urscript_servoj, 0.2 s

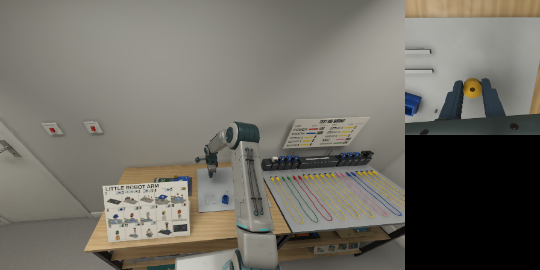R joints 10 53 17 93 -22 38 -74, 614 9 100, -1 -1 -100, 100 3 -1, 24. Torso joints 588. Base. Camera 11 139 857, 81 -10 -57, -12 -99 0
servoj([0.1820, 0.9231, 0.2881, 1.6176, -0.3863, 0.6668, -1.2973])
rq_move(198)
set_torso([0.588])
set_base([0.000, 0.000, 0.0000])

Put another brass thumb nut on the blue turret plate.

servoj([0.1469, 0.9482, 0.3971, 1.5683, -0.4958, 0.7324, -1.5626])
rq_move(254)
set_base([0.000, 0.000, -0.0004])
